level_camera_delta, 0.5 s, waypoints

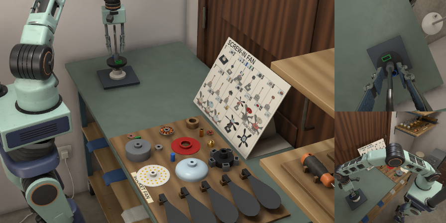R -227 967 1991, 0 100 -1, -98 0 -18, 38. Base. Camera 1122, 0 54 84, 100 1 0

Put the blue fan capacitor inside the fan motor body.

R501387496500500500500 B500500500
